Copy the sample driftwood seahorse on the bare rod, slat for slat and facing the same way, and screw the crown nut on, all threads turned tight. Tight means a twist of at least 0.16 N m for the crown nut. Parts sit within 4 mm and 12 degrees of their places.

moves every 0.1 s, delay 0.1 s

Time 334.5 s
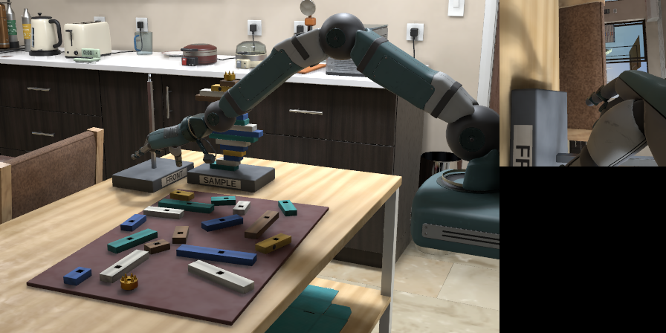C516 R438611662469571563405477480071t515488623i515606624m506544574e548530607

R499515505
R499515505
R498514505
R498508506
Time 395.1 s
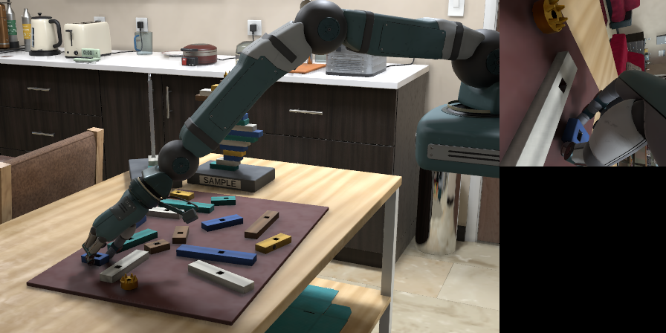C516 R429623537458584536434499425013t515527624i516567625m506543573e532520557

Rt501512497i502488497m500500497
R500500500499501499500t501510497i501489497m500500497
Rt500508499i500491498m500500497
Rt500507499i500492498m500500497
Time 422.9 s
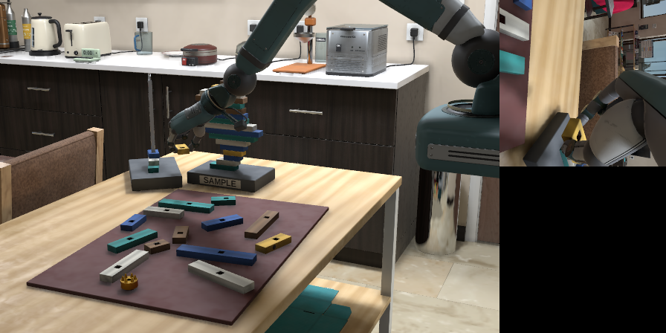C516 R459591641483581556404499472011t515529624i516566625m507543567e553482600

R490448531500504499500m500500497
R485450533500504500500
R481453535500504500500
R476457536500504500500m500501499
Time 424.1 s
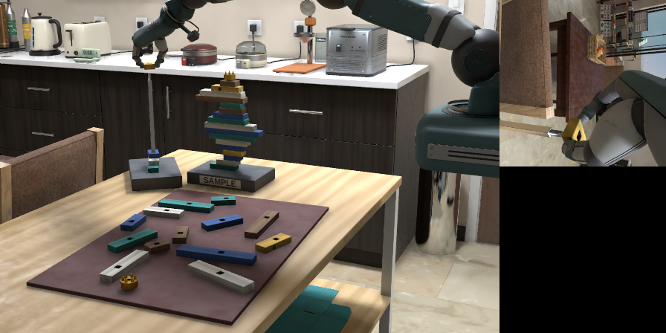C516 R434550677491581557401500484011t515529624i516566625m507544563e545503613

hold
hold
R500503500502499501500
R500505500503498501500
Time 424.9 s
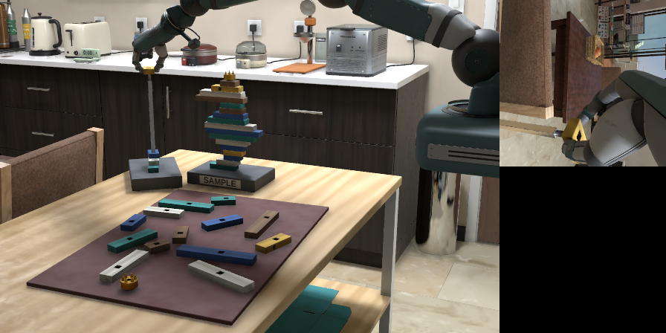C516 R434555678488579560402499482011t515529624i516566625m507544563e545502613

R500514500
R500512500
R500507500
R500503500
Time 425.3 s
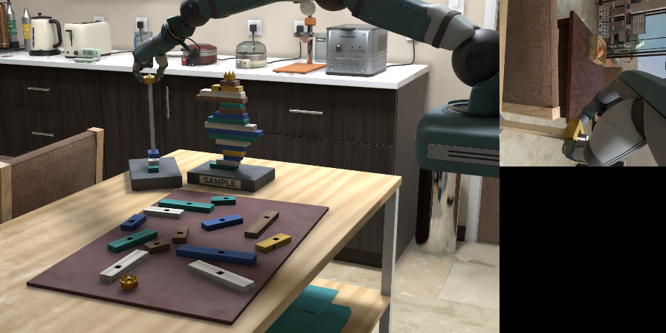C516 R434560678488579560402499482011t515529624i516566625m507544563e545503613

hold
hold
R500522500
R500544500
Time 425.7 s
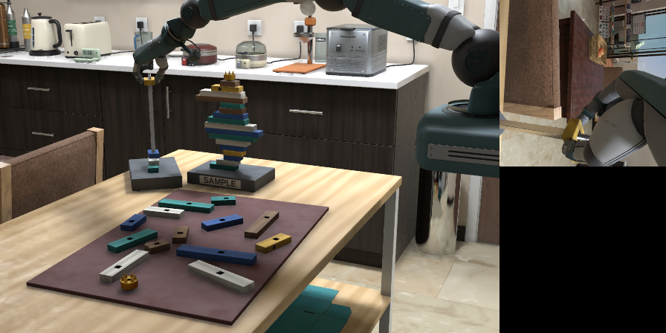C516 R434561678488579560402499482011t515529624i516566625m507544563e545504613

R499553501t503519494m500501500
R499551501
R500551500
R500552500
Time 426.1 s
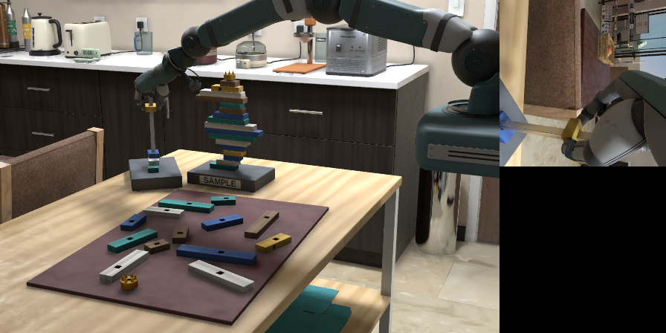C516 R434581678489579560402499482012t516529624i516566625m507545563e542511614

R500552500
R500548500
R500532500
R500514500
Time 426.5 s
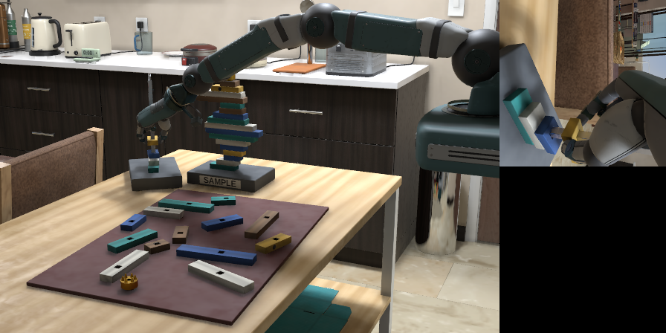C516 R434603678489579560402499482012t516529624i516566625m507545563e540525616

hold
hold
hold
R500501500t501510498i501491498
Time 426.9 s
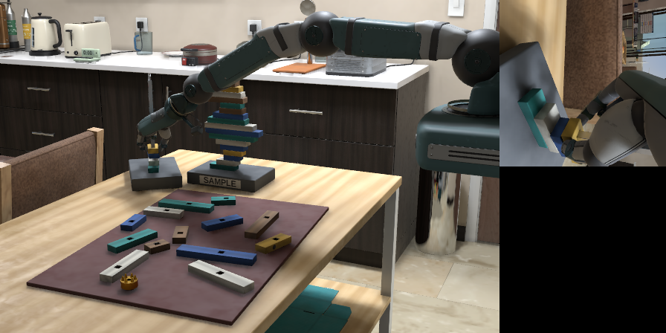C516 R434606678488579560402499482012t516529624i516566625m507545563e539527616

Rt501500500i500499500
Rt500498500i500502500
Rt500496500i500504500
Rt500493500i500506500m500499503
Ri500506500m500499506
Ri500503500
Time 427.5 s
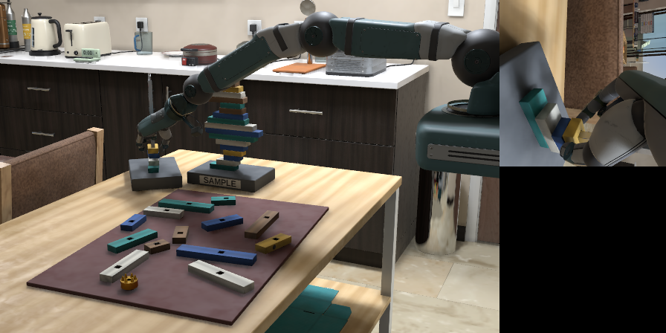C516 R434607678489579560402499482018t516524624i516570625m507545563e539528616

Ri499501500m500500506
Rt499499500m500500505
R500499500m499499505
R501496494
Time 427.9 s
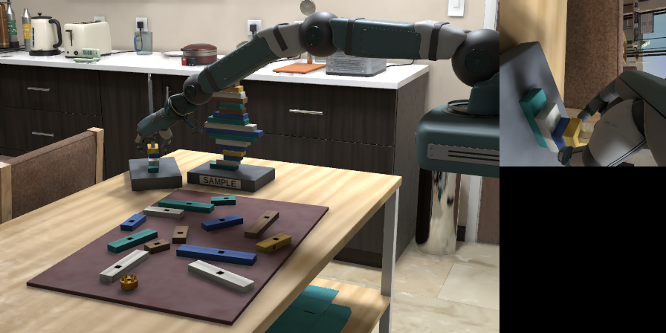C516 R434606678488579560402499482023t516520624i515574625m507544571e539528616

R502492484499499500500
R503488472498499500500
R504487462496499501500
R504487453492501501500
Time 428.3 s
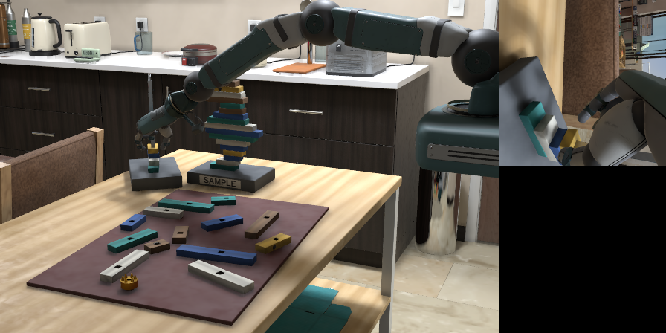C516 R435603669487581558402498481023t515520624i515574625m506543574e540515612

R503489445489503501500
R502492441486504502500
R500495440484506502500
R499498440483507501500
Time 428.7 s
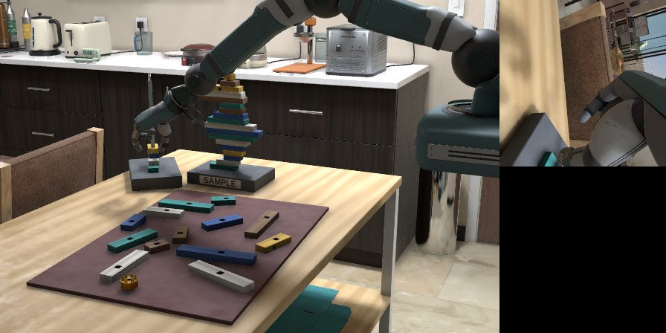C516 R437599645486589544401492486023t515520624i515574625m506543574e540503602

R498501440482508500500
R497504440481509500500
R496507440481510499500
R496510441481511499500
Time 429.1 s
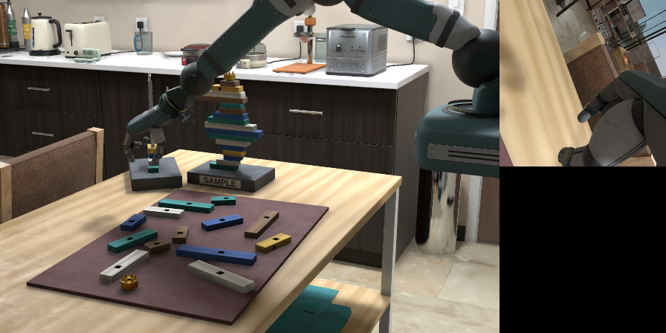C516 R436600621489597523401489500023t515520624i515574625m506543574e540499595

R496513442481512498500
R496518445483511498500
R496521452485510498500
R497522464489508498500
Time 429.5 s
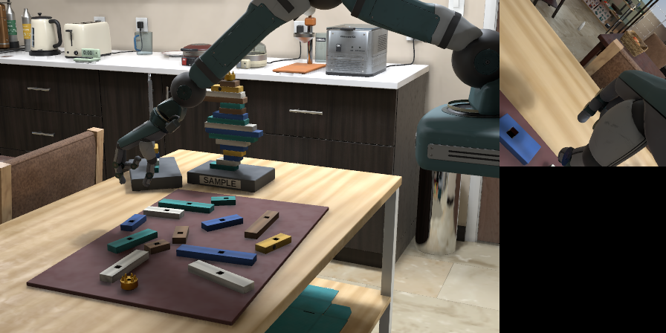C516 R435606596494600497402494519023t515520624i515574625m506543574e537502586

R498523477493506499500
R499518488496503500500
R500508494
hold
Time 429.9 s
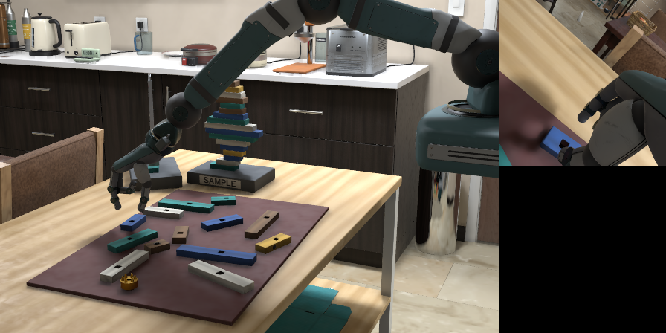C516 R434615584495599485404499528023t515520624i515574625m506543574e534508582

R500499500500500500500
hold
hold
R501509500
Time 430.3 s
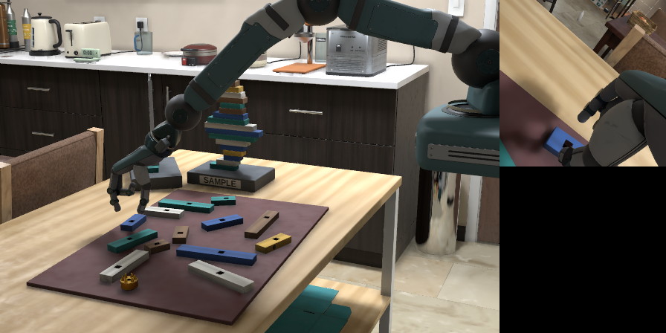C516 R434615584495599485404500528023t515520624i515574625m506543574e534508582

R501517500499501500500
R500519500
R501516500
R501509500
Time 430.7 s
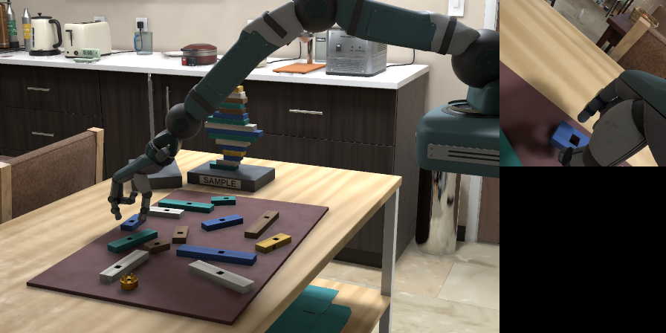C516 R434621584495599484404500529023t515520624i515574625m506543574e532512582

hold
hold
hold
Rt500505500i500495500
hold
